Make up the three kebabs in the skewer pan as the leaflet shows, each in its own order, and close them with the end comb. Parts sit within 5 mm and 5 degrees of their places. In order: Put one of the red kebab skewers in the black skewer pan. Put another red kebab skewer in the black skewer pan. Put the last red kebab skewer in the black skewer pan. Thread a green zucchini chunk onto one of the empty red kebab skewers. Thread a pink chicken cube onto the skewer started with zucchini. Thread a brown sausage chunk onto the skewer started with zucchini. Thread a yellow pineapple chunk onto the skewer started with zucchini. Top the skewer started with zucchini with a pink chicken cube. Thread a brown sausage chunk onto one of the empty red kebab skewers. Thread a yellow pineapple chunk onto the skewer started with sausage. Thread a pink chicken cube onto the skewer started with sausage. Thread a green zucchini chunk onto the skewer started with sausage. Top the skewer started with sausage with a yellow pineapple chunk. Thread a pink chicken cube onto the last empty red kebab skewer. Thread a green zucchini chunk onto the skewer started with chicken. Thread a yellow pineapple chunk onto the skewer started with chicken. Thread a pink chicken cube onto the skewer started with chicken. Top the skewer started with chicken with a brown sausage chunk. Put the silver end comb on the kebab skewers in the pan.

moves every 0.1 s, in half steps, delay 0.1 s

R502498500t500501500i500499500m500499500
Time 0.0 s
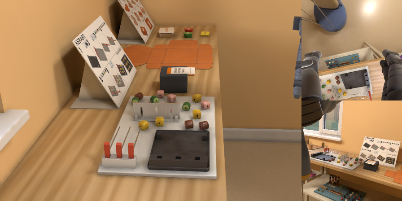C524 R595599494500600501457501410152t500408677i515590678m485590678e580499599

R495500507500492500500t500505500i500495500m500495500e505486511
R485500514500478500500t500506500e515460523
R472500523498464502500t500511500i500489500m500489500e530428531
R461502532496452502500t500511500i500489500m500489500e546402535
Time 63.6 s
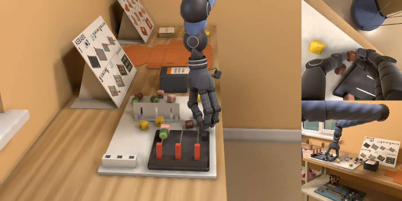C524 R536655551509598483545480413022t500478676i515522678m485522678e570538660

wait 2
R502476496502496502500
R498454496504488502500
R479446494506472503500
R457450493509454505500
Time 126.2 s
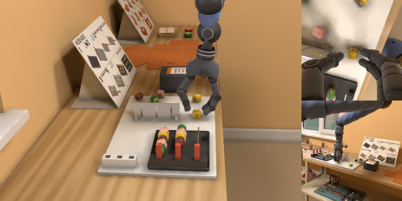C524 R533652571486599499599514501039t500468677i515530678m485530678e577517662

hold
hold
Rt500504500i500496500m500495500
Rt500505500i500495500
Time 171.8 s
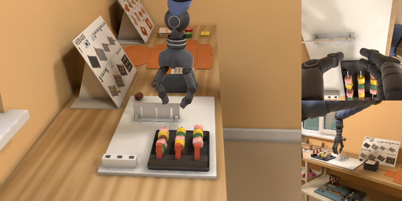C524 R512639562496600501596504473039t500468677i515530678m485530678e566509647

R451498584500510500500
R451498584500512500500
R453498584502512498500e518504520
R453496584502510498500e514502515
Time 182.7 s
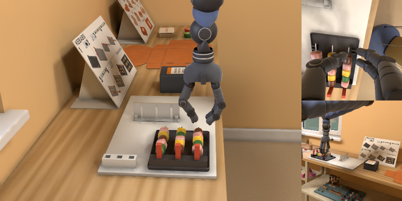C524 R531640533500600500600500497021t500478677i515521678m485521678e553510629

R440490557502438498500t500500501i500499500m500499500e523478522
R440496555502438498500i500501500m500499500e518484518
R440498555502438500500t500499500i500501500e516486516
R442496557502438500500e513484511
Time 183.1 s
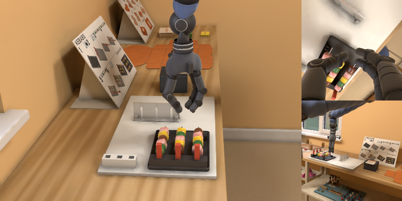C524 R519638545502600501590498542018t500479677i515519678m485520678e558505634

R442496557502438500500e511484507
R442498555502438500500e506488501
R440498557502440502500e506486497
R442498555502440502500
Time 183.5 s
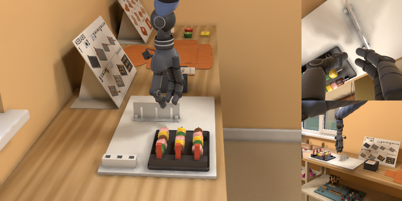C524 R505637558503600502561497579018t500479676i515520678m485520678e560501635

R446496553502442502500
R456496541502454502500
R469498528502468502500
R485498514502482502500
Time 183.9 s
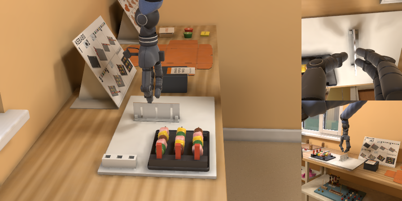C524 R493637570502600504524496597018t500479676i515520678m485520678e561497634

hold
hold
hold
R502516498
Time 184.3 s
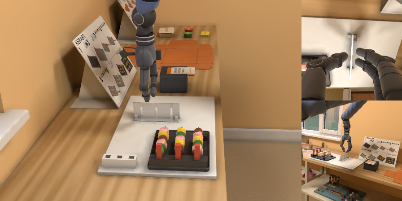C524 R491637572501600504516495599018t500479676i515520678m485520678e561497634

R502534498t500502500i500498500m500498500
R502538500t500503499i500498499m500497499
R502528498t500502500i500498500m500498500
R502514498t500503499i500497499m500497499
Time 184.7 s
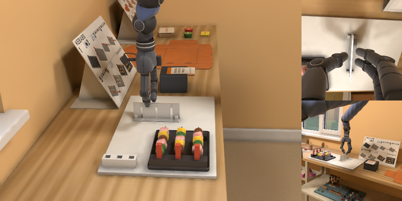C524 R492643573501600505516495599016t500480676i515518678m485518678e559501634

Rt500500501i500500501m500500501
Rt500502499i500498499m500498499
R502498496t500501501i500498501m500498501
Rt500504500i500496500m500495500
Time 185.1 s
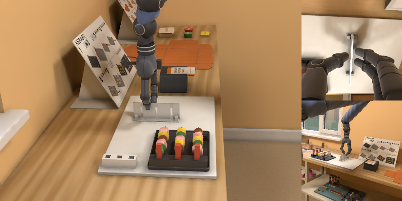C524 R492646573501600505516495599013t500482676i515517678m485517678e559502634

Rt500503501
Rt500504500i500495500m500495500
Rt500504500i500495500m500495500
Rt500505500m500495500
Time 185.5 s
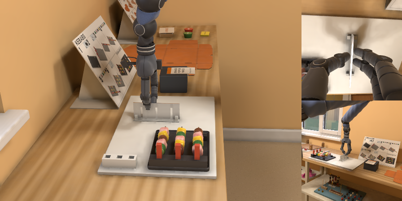C524 R492646573501600505516495599005t500485676i515513678m485512678e559502634

Rt500499500i500495500m500499500
Rt500505498i500497499m500496498
Rt500512494i500491496m500490495
Rt500521490i500487493m500485493
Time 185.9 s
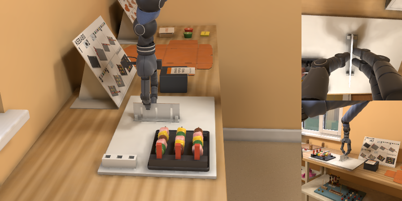C524 R492646573501600505516495599001t500486677i515510678m485510679e559502634

R502496498t500520490i500486493m500484493
R502490498t500520490i500486493m500484493
R500482498
R500474498
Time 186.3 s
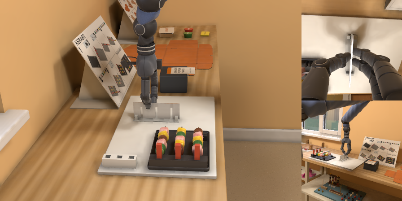C524 R492645573501600505516495599000t500488676i515509677m485509678e559502634

R502468496e505480495
R503460494
R505454487
R518454464
